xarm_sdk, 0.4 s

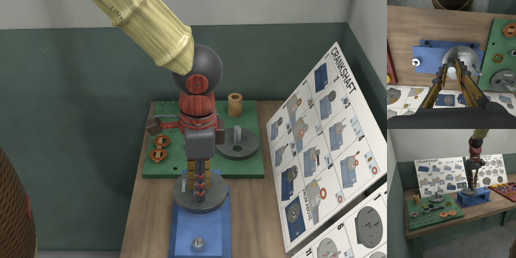R 574 -181 123, -2 1 -100, 24 97 0, 22. Camera 418 -713 743, 21 74 -64, 95 -31 -4
arm.set_servo_cartesian([574.4, -181.1, 123.3, 180.0, -1.1, 166.0])
arm.set_gripper_position(141)

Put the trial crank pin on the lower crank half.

arm.set_servo_cartesian([574.7, -181.2, 119.6, 180.0, -1.0, 166.0])
arm.set_gripper_position(77)
